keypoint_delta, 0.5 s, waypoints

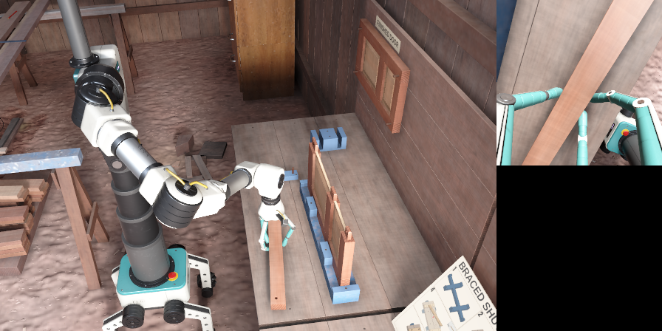R 17 1189 1076, 0 100 0, -100 0 2, 41, tips 0 -37 199, 18 15 197, -14 15 197. Base. Camera 1972, -3 62 79, 100 5 0

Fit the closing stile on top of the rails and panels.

R501478500484501500515501500t500521496i501486499m501480497 B499500500
